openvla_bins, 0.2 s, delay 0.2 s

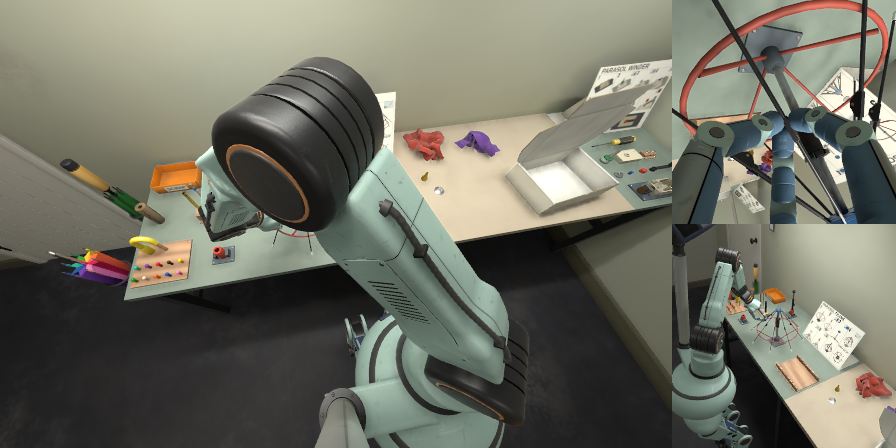R -162 -39 696, 27 -12 96, -6 -99 -11, 3, tips 0 -9 146, 11 6 147, -7 3 146. Base. Camera 774, 0 -46 -89

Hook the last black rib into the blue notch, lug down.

128 128 128 128 128 128 36 128 125 128 129 129 128 124 131 128 128 128 128
